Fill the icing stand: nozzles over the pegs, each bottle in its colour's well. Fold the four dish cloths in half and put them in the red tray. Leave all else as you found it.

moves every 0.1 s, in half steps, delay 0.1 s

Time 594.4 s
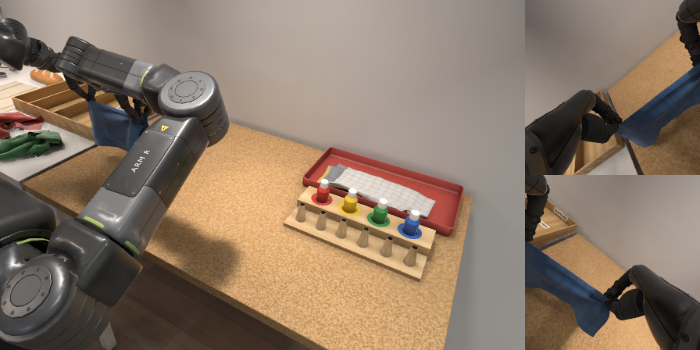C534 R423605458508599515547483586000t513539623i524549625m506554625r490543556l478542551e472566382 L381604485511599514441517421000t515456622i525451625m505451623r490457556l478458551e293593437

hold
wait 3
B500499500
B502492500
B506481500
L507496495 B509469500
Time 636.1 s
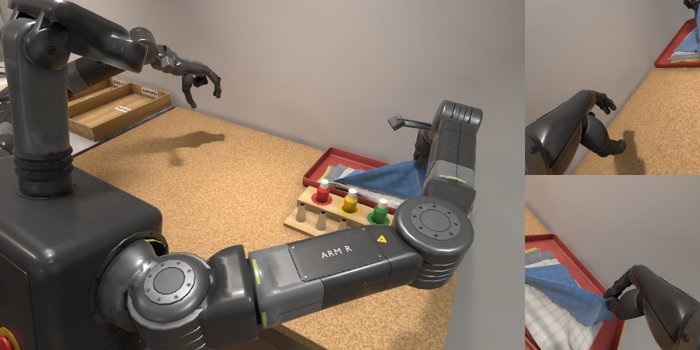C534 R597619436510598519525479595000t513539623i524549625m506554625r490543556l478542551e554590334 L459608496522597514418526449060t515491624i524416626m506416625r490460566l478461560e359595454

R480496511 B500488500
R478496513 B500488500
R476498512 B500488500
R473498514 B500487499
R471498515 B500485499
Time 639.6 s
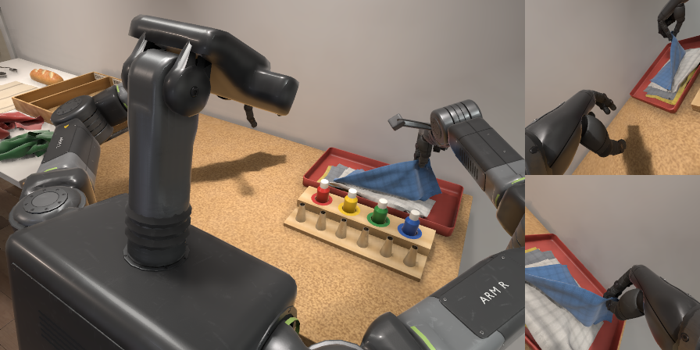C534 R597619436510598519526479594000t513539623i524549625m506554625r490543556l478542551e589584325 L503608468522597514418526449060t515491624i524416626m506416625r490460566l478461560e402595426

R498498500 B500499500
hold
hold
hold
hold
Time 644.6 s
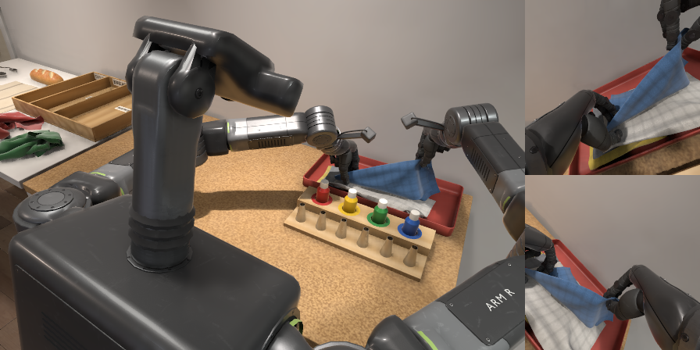C534 R598619435501598521522479595000t513539623i524549625m506554625r490543556l478542551e590587324 L559640447523597493452505412022t515472624i524434625m506435625r490460566l479461559e456604422

Lt500497500i500505500m500504500r500500501
L496496497t500496500i500504500r500500501l500500501
L496496497t500495500i500505500m500505500
L496496497t500496500i500505500m500504500
Lt500496500i500505500m500504500
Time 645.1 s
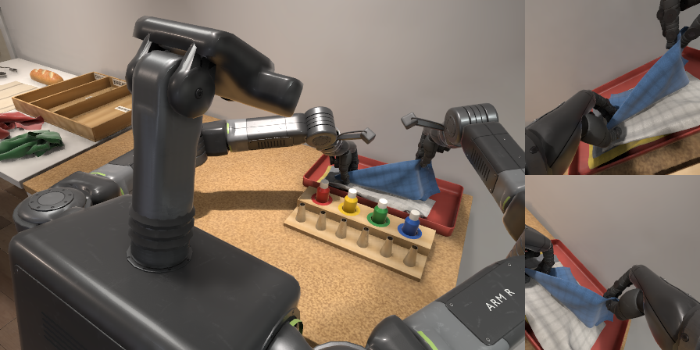C534 R598619435501598521522479595000t513539623i524549625m506554625r490543556l478542551e590587324 L558640447523597493452505412011t515466624i524440625m506440625r490460566l478461560e456604422

Lt500495500i500505500m500505500
Lt500496500i500505500m500505500
Lt500495500i500505500m500505500
Lt500495500i500506499m500505500
Lt500493500i500507499m500505500
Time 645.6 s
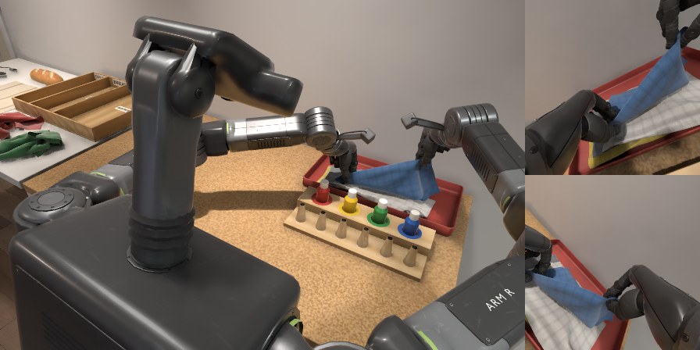C534 R598619435501598521522479595000t513539623i524549625m506554625r490543556l478542551e590587324 L558640447523597493452505412000t515462625i524447626m506447626r490460567l478461560e456604422

Lt500496499m500506499
Lt501488496i497506498m500506497r500500499l501500499
Lt501478492i496509496m499510494r500500497l501500497
Lt502472489i496512495m498512493
Lr500500497l501500497
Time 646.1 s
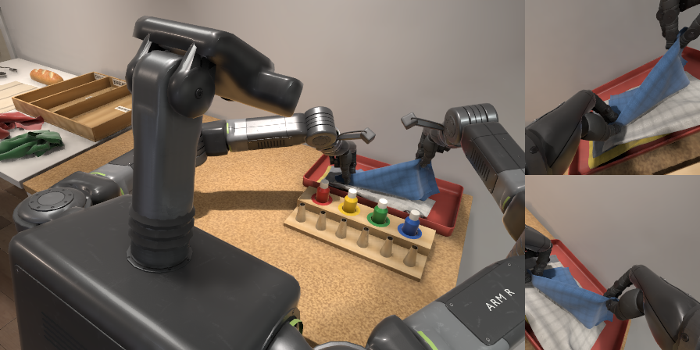C534 R598619435501598521522479595000t513539623i524549625m506554625r490543556l478542551e590587324 L558640447523597493452505412000t515462626i524450625m507450626r490460565l479461559e456604422

Lt503473490i496510496r500500497
Lm503510495r500500497l500500498
Lr500500497l500500498
Lr500500497l500500498
Ll500499498
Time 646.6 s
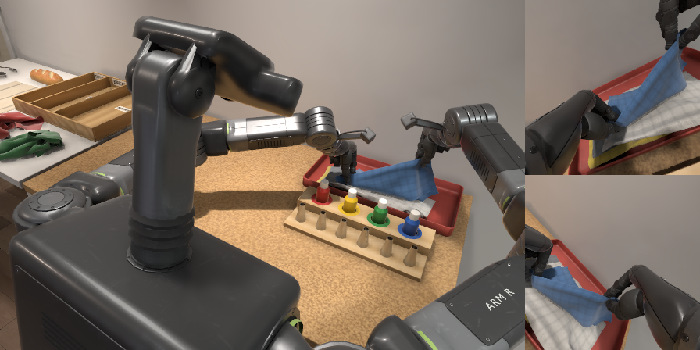C534 R598619435501598521522479595000t513539623i524549625m506554625r490543556l478542551e590587324 L558640447523597493452505412000t514459625i525452625m503450626r490460561l479460555e456604422

L496496499r500499497l500499498
R500496500 L498492500502502498500l500499498
R502494500 L498486502
R502494500502500500500 L499480504502502500500m501511494r499499499l500499499
R502494500 L499476506504504501500
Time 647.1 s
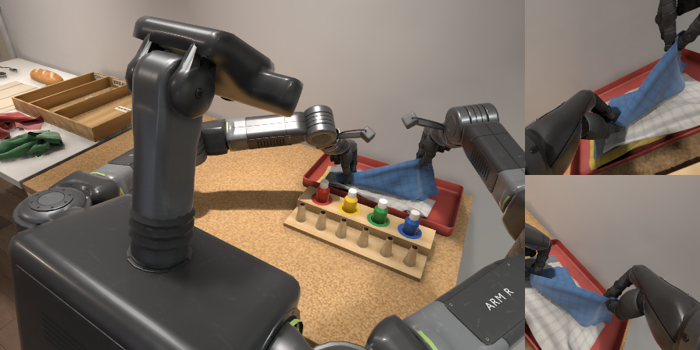C534 R599619436501598521522479595000t513539623i524549625m506554625r490543556l478542551e590587324 L559639447524597494452506413000t514459625i525452625m504450626r490459557l478459551e456604422

R504494501 L501474504506506501500r499498499
R504494503502502500500 L501470506506506501500
R504494503 L503468507508506501500
R504494503502504498500 L505468509508506499500
R503494505 L505468509510508500500
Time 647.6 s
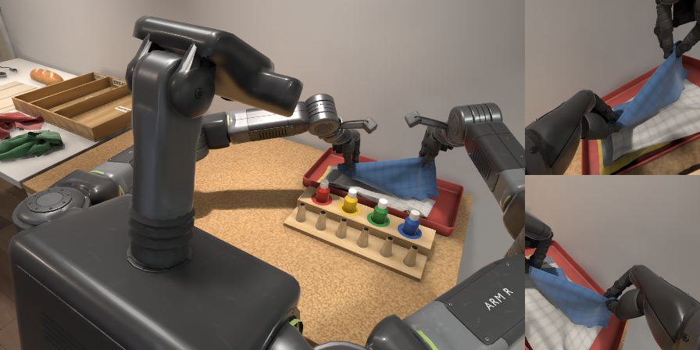C534 R600618436501597522523478595000t513539623i524549625m506554625r490543556l478542551e590587324 L560632449522597498447510416000t513459625i525452625m502451626r490457556l478458551e457600422

R503494505502502498500 L505468509510508502500
R505494505502502498500 L504470511510508502500
R507494505502504498500 L506472511510508502500
R507494505502504500500 L506472513510508502500
R507496505502504500500 L508472515512508500500e509482493
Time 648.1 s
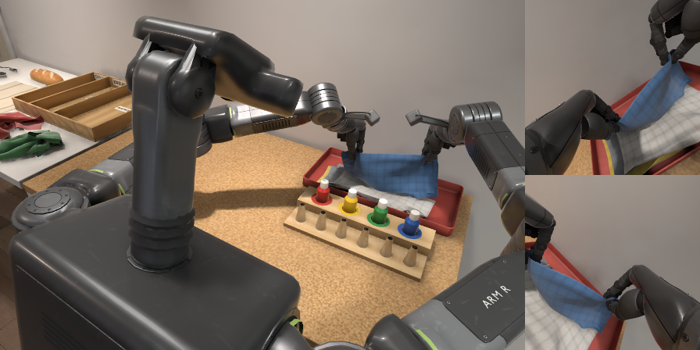C534 R603617438503597524526476594000t513539623i524549625m506554625r490543556l478542551e589587325 L562625452521598505441516421000t513459625i525452625m502451626r490457556l478458551e458597421

R507496505 L508474515512508500500
R507494505502504498500 L507476517510510502500
R505496505 L509478518510508502500
R505496505502502498500 L511478520510508500500
R503496505502502498500 L511480520510508500500
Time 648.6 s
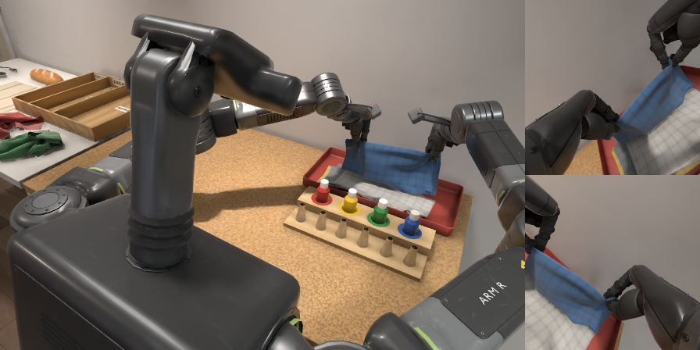C534 R605617440504597525528474592000t513539623i524549625m506554625r490543556l478542551e588587327 L564619457520597512435523427000t513459625i525452625m502451626r490457556l478458551e461593420

R503496505502504498500 L511482522508506499500
R503496505 L509484522508506501500
R504496503502502500500 L509486520506506501500
R502496502 L509488518506504501500
R502496502 L508490515504502499500
